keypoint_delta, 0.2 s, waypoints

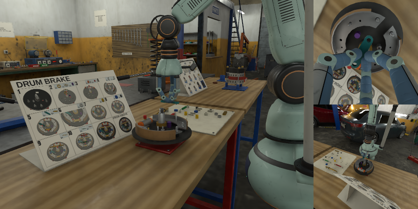R 45 186 798, 1 100 5, -35 5 -93, 3, tips 0 -16 146, 5 3 146, -5 4 146. Base. Camera 355, 0 25 97, 100 1 0

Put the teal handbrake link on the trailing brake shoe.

R478499473493500512507501490t500519490i478487482m521487483 B500500500
